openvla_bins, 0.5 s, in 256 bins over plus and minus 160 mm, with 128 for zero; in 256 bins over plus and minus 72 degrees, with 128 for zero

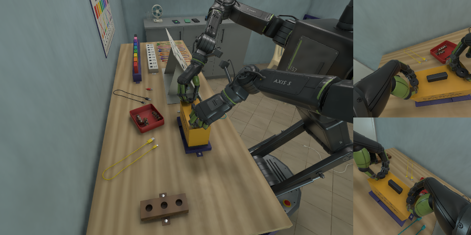R 59 -78 725, 15 89 43, -89 31 -33, 18, tips 14 30 124, 23 63 125, 6 64 125, -9 40 59, -21 40 54. L 84 14 624, -11 53 84, 92 -26 29, 19, tips 15 -31 124, 23 -65 125, 6 -63 125, -10 -41 61, -21 -40 55. Base. Camera 566, 0 -74 -67

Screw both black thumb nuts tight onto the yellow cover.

128 128 129 130 185 178 10 129 132 126 128 126 127 128 126 127 128 129 126 127 129 126 127 128 128 128 176 170 9 129 123 126 128 131 127 128 131 127 129 127 126 127 127 126 128 128 128
